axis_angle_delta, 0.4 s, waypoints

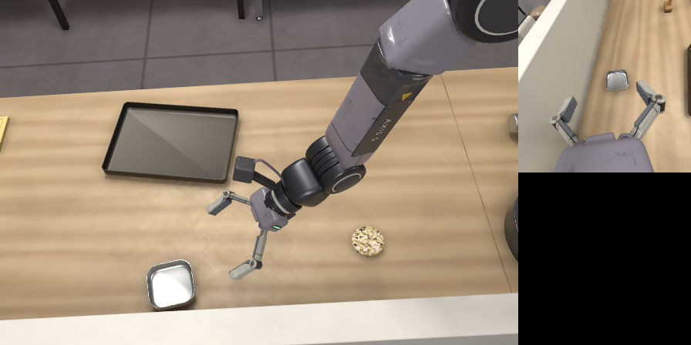R 371 435 156, 39 72 -57, 89 -46 2, 92. Camera 113 595 792, 39 -37 -84, -73 -68 -4

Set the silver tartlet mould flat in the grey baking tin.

position: 6.7 7.2 -11.9; rotation: 0.31 0.69 -0.66 1.1
